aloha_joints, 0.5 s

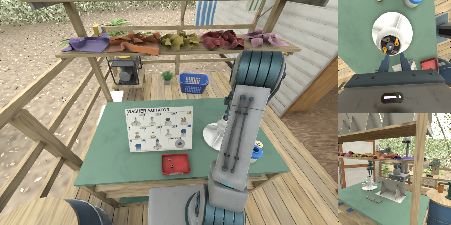R joints 17 31 -14 98 10 52 -108, 526 -239 257, 0 0 -100, -96 30 0, 30. Torso joints 611. Base. Camera 4 145 824, 70 -4 -71, -6 -100 0
[0.293, 0.546, -0.246, 1.711, 0.169, 0.902, -1.881, 0.27, 0.611, 0.000, 0.000, 0.000]

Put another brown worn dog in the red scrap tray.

[0.308, 0.595, -0.228, 1.734, 0.180, 0.831, -1.899, 0.27, 0.611, 0.000, 0.000, 0.000]
